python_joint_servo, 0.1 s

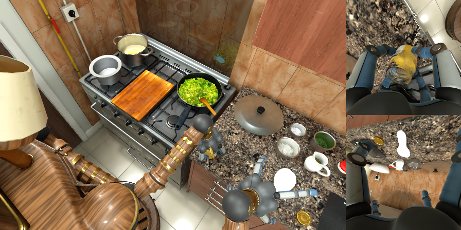R joints 106 73 -62 142 64 -93 -11, 489 -593 1136, 64 -30 -71, 70 61 37, 195, tips 0 -110 179, 145 0 158, 0 109 179, -145 0 157. L joints -87 69 65 89 -58 -100 13, 580 -315 962, 20 -17 -97, -98 -8 -19, 65, tips 0 44 178, 40 0 178, -1 -41 179, -44 1 178. Torso joints 255. Camera 120 -443 1946, 43 35 -83, 62 -79 -1
right.servo_j([1.854, 1.270, -1.075, 2.471, 1.116, -1.624, -0.186])
right.gripper.move(0.195)
right.move_thumb(0.000, -0.110, 0.179)
right.move_index(0.145, 0.000, 0.158)
right.move_middle(0.000, 0.109, 0.179)
right.move_ring(-0.145, 0.000, 0.157)
left.servo_j([-1.510, 1.201, 1.126, 1.560, -1.014, -1.752, 0.231])
left.gripper.move(0.065)
left.move_thumb(0.000, 0.044, 0.178)
left.move_index(0.040, 0.000, 0.178)
left.move_middle(-0.001, -0.041, 0.179)
left.move_ring(-0.044, 0.001, 0.178)
torso.move(0.255)

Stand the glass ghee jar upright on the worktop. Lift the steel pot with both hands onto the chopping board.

right.move_index(0.145, 0.000, 0.157)
left.servo_j([-1.511, 1.199, 1.128, 1.562, -1.011, -1.750, 0.230])
left.gripper.move(0.036)
left.move_thumb(0.000, 0.044, 0.180)
left.move_index(0.044, 0.000, 0.183)
left.move_middle(0.000, -0.031, 0.178)
left.move_ring(-0.047, 0.000, 0.182)
